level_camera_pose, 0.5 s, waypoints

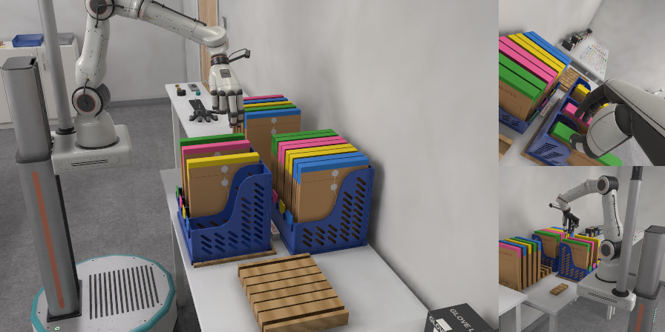R -57 572 1626, 2 100 0, 27 -1 -96, 36, tips 22 38 177, 34 95 178, 9 96 178, -14 57 94, -30 56 85. Base. Camera 958, 0 42 91, 100 0 0
R486643656502600500527499404036t500500500i500500500m500500500r500500500l500500500 B500500500

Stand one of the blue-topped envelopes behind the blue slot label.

R511643698503600502527501404037t500499500l500501500
